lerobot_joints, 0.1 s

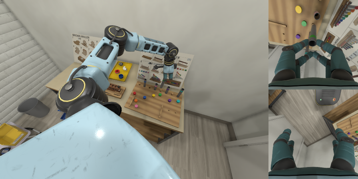R joints -12 123 36 120 128 -90 -46, 365 -263 406, 0 0 -100, 0 100 0, 112, tips 19 -66 131, 19 66 131, -19 66 131, -19 -66 131. L joints 100 47 -117 78 -75 61 70, 583 281 177, 16 -14 -98, 71 71 1, 13, tips 19 13 130, 19 -17 131, -19 -6 127, -19 4 127. Torso joints 727. Base. Head 52 53. Camera 100 59 659, 37 48 -80, 79 -61 0
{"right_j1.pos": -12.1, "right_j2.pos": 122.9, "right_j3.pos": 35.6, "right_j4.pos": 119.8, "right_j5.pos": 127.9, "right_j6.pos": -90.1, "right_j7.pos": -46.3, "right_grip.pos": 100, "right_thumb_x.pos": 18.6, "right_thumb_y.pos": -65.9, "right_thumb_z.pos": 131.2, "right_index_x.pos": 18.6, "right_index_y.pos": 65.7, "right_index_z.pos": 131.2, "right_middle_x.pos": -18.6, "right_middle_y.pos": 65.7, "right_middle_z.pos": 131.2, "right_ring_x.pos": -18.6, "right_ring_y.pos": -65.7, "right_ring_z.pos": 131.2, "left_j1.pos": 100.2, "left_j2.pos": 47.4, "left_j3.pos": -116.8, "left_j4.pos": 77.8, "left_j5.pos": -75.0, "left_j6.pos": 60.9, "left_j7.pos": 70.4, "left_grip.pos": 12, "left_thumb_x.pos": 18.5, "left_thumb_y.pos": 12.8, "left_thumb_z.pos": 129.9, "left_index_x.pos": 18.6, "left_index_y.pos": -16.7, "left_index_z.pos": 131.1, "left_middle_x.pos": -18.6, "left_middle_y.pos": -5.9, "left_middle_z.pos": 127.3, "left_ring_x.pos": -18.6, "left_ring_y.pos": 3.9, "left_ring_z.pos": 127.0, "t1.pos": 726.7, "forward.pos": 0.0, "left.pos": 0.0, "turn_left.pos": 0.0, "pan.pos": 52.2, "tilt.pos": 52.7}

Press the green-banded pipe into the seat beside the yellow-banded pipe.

{"right_j1.pos": -12.0, "right_j2.pos": 122.9, "right_j3.pos": 35.6, "right_j4.pos": 119.9, "right_j5.pos": 127.9, "right_j6.pos": -90.1, "right_j7.pos": -46.2, "right_grip.pos": 100, "right_thumb_x.pos": 18.6, "right_thumb_y.pos": -65.8, "right_thumb_z.pos": 131.2, "right_index_x.pos": 18.6, "right_index_y.pos": 65.7, "right_index_z.pos": 131.2, "right_middle_x.pos": -18.6, "right_middle_y.pos": 65.7, "right_middle_z.pos": 131.2, "right_ring_x.pos": -18.6, "right_ring_y.pos": -65.7, "right_ring_z.pos": 131.2, "left_j1.pos": 108.6, "left_j2.pos": 56.7, "left_j3.pos": -115.5, "left_j4.pos": 86.2, "left_j5.pos": -74.9, "left_j6.pos": 70.0, "left_j7.pos": 68.9, "left_grip.pos": 0, "left_thumb_x.pos": 18.5, "left_thumb_y.pos": -11.2, "left_thumb_z.pos": 116.9, "left_index_x.pos": 18.6, "left_index_y.pos": 22.0, "left_index_z.pos": 106.3, "left_middle_x.pos": -18.6, "left_middle_y.pos": 20.6, "left_middle_z.pos": 108.9, "left_ring_x.pos": -18.6, "left_ring_y.pos": -21.7, "left_ring_z.pos": 108.3, "t1.pos": 726.7, "forward.pos": 0.0, "left.pos": 0.0, "turn_left.pos": 0.0, "pan.pos": 52.1, "tilt.pos": 52.7}
